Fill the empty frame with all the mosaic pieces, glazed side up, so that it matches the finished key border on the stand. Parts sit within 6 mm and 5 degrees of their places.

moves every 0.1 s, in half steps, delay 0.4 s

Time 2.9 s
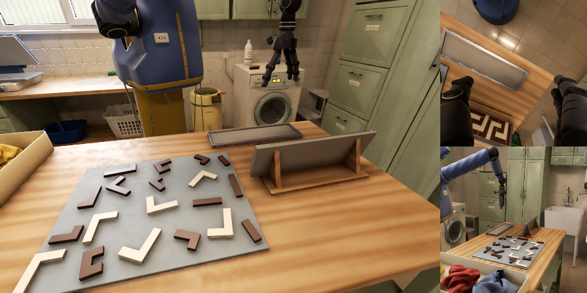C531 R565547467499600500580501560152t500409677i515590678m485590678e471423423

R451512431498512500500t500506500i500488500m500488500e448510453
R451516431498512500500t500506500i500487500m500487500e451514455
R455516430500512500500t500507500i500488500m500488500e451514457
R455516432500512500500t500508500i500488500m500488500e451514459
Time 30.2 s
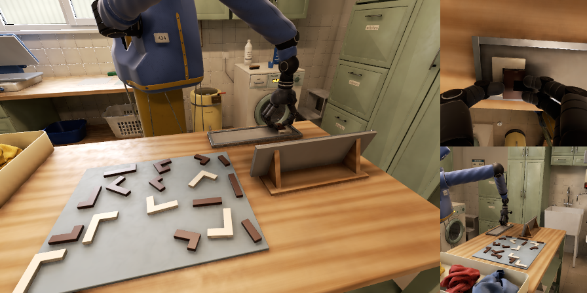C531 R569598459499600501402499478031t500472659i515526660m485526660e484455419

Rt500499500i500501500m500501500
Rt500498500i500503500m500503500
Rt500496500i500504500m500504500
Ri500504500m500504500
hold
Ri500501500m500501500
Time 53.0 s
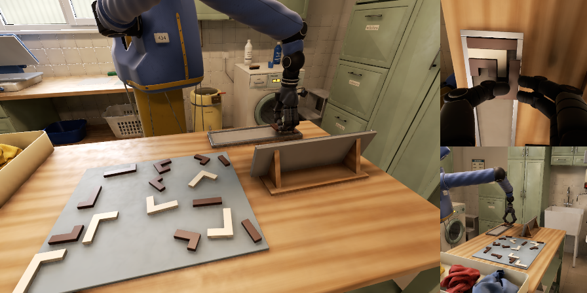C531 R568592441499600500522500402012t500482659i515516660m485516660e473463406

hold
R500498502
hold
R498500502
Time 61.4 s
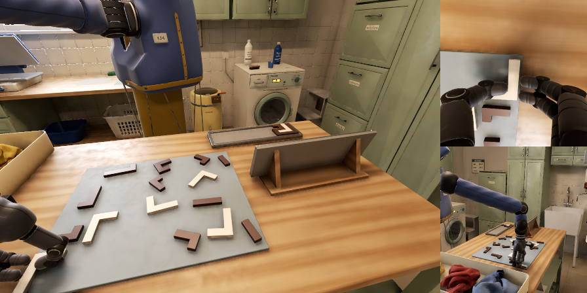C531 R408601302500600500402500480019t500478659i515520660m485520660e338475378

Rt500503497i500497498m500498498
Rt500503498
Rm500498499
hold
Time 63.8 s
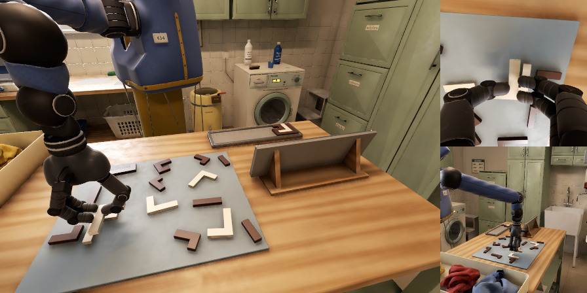C531 R435590329500600499402500479012t500482659i515516660m485516660e343469377

R593492593e577500488
R591492593e581500490
R593494595e586502491
R593494595e594492496
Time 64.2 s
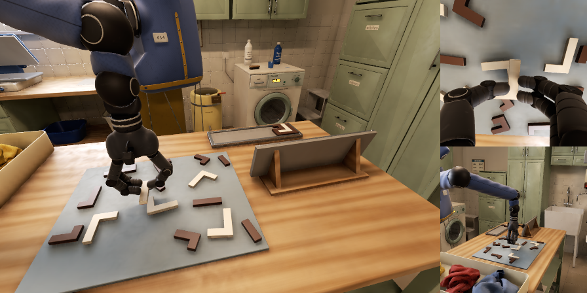C531 R455589349500600499402500479012t500482659i515516660m485516660e355467374

R593496593e602472503
R593496595e604474507
R591496593
R593496593
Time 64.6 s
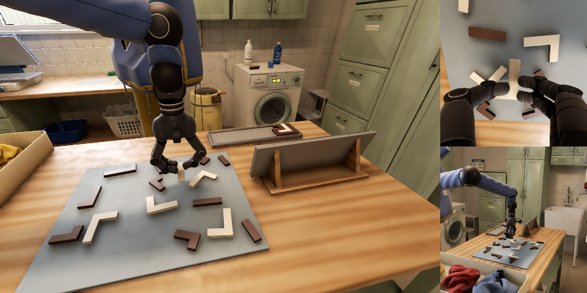C531 R475588369500600499402500479012t500482659i515516660m485516660e373466372

R593496593500498500500
R593498595e610504520
R593498595e607504524
R593498595e605508529
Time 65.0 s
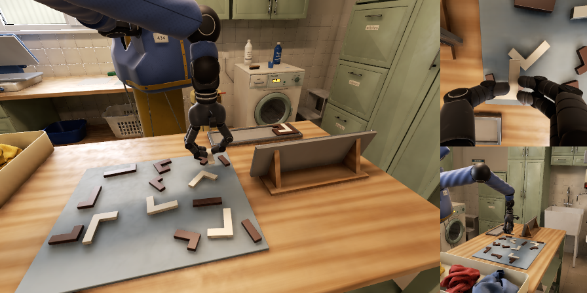C531 R495588389500600499402499479012t500482659i515516660m485516660e396461373

R591500593e602512531
R591500593e605516537
R591502593e606518543
R593504595e604516549
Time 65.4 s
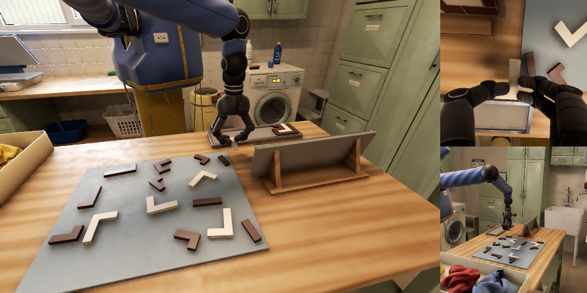C531 R515588409499600499402499478012t500482659i515516660m485516660e420461378

R591506591e601508555
R579508583e592484561
R567508571e579484557
R548510551e554504538
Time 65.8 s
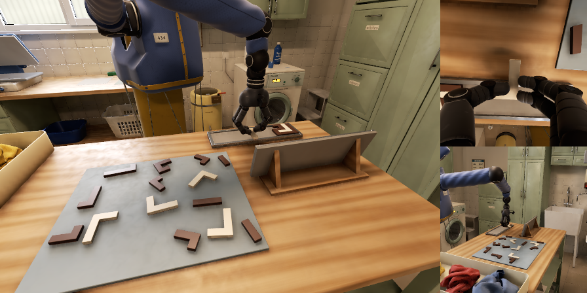C531 R535588429499600499402499478012t500482659i515516660m485516660e444464386

R534514535e536518523
R519514519e520514513
R509510509e509512505
R503504506
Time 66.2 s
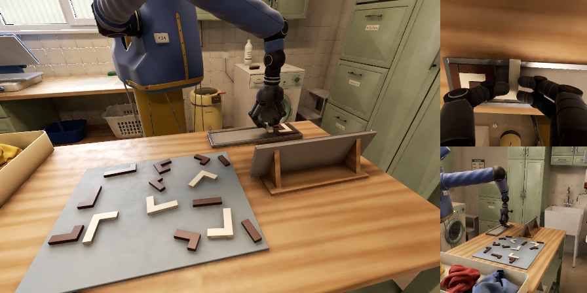C531 R552590446499600499402499478012t500482659i515516660m485516660e465462400

hold
hold
hold
hold
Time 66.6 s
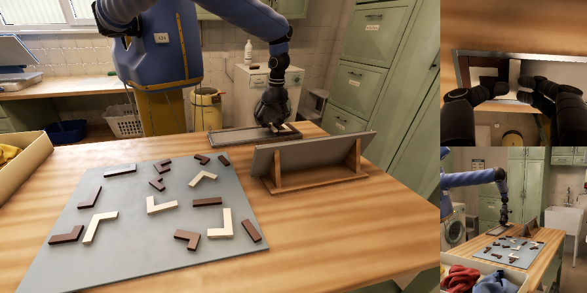C531 R557594451499600499402499478012t500482659i515516660m485516660e471464403

R498500502
hold
R499498504
R499498504
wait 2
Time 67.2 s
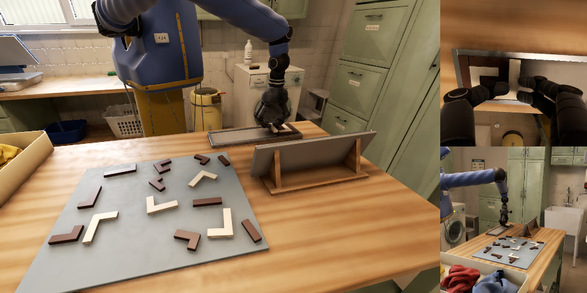C531 R558594451500600499402499478012t500482659i515516660m485516660e471464403

R500504502
R503508504502500500500
R503510504
R500508502
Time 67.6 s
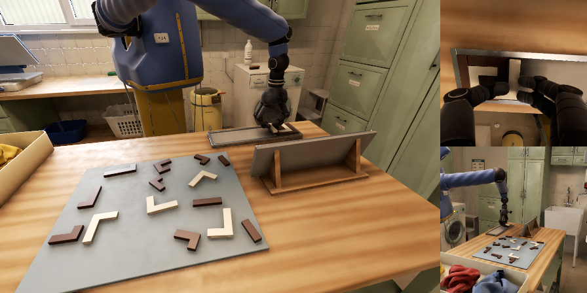C531 R557594451500600499402499478012t500482659i515516660m485516660e470464403

R500506502
R500502502
R501500504
hold
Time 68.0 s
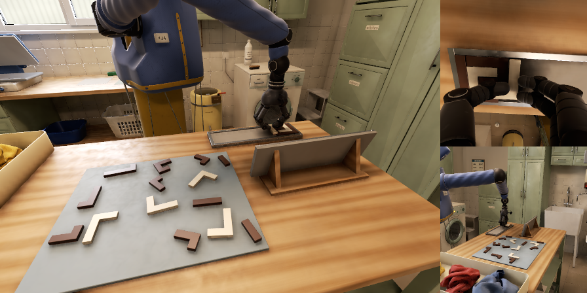C531 R558596451500600500402500478012t500482659i515516660m485516660e470466403

hold
Rt500505498
hold
R502498502
R504500501502498502500
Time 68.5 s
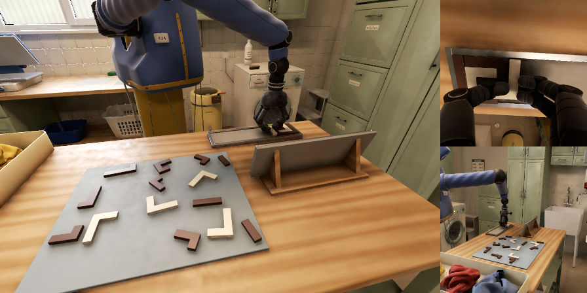C531 R557597451500600500402500478012t500482659i515516660m485516660e471467403

R502502502
R500502502500500500500
hold
hold
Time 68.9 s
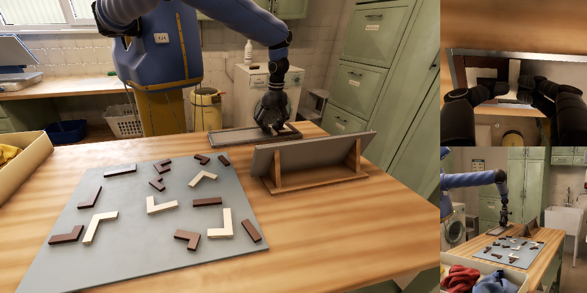C531 R558597451500600500402500478012t500482659i515516660m485516660e471467403

hold
Rt500502499i500498499m500498499
Rt500501500i500499500m500499500
Rt500498500i500502500m500502500
Rt500497500i500503500m500503500
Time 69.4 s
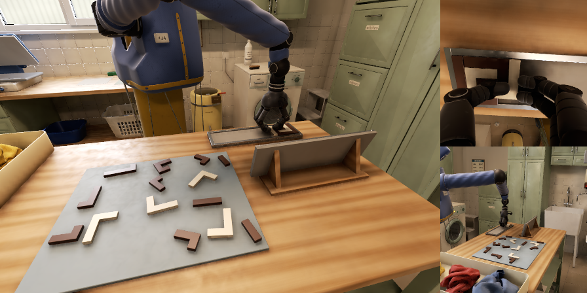C531 R558598451499600501402499478012t500482659i515516660m485516660e471468403

Rt500496500i500504500m500504500
R500500502
Rt500499499
hold
hold
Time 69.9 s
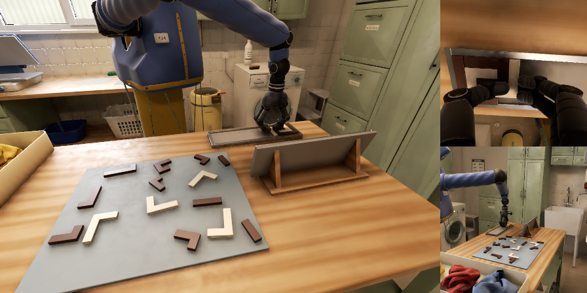C531 R558598451499600501402500478014t500480660i515517660m485517660e471468403

hold
R490486501
R477474495500502500500
R453468483500518500500
R430470468500536500500
